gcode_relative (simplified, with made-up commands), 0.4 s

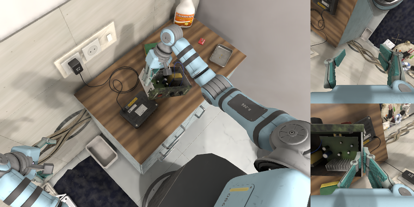R 507 -302 178, 14 39 -91, 49 78 40, 3. L 559 151 253, 9 -26 -96, -44 86 -27, 90. Camera 247 53 952, 20 -34 -92, -80 -59 4

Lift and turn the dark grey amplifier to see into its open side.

T1 G91 G1 X32.8 Y26.1 Z4.6 A-2.9 B-2.0 C-5.1 S0.0
T2 G91 G1 X-8.1 Y-17.0 Z-10.7 A-7.3 B6.3 C10.3 S90.0
